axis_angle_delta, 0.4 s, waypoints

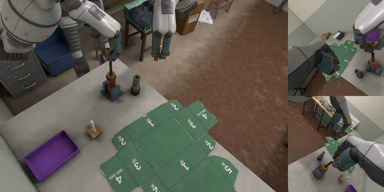R 559 -81 1045, 4 3 -100, 77 64 5, 6, tips 21 43 153, 30 69 154, 6 69 154. L 628 63 1059, 4 -2 -100, -92 39 -5, 4, tips 22 -44 153, 30 -66 154, 6 -71 154. Base. Camera 999 -250 1491, -44 35 -83, 49 86 11

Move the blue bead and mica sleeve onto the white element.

right position: 4.4 -4.2 -1.6; rotation: 0.91 0.39 0.12 0.3; gripper: 0.0; thumb: 0.1 0.5 -0.2; index: 0.0 -0.3 -0.1; middle: 0.0 -0.2 -0.1
left position: 0.0 0.0 0.1; gripper: 0.0; thumb: 0.0 -0.9 -0.3; index: 0.0 0.4 -0.2; middle: 0.0 0.6 -0.3
base: 0.0 0.0 0.0
